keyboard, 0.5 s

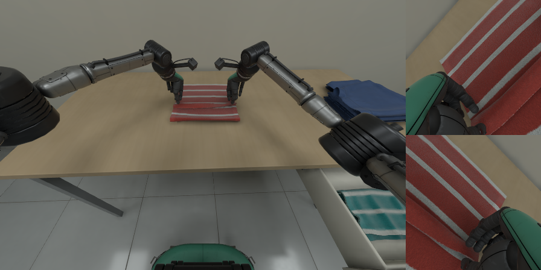R 129 349 520, 1 99 -13, -13 13 98, 16, tips 15 31 124, 21 62 125, 4 63 125, -12 63 122, -27 65 109. L -107 350 523, -2 99 -14, -15 -14 -98, 7, tips 15 -31 124, 16 -63 125, 6 -43 72, -10 -40 65, -22 -39 57. Base. Head 0 35. Camera 1198, 0 75 66, 100 0 0

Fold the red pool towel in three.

R> a1 r5 w1 i3 j1 z16 thumb 0 -1 0 index 0 3 0 middle 0 3 0 ring 0 3 0 little 0 4 0 L> r5 w1 i4 l1 z12 thumb 0 3 0 index -1 -3 0 middle 0 0 1 little 0 0 2
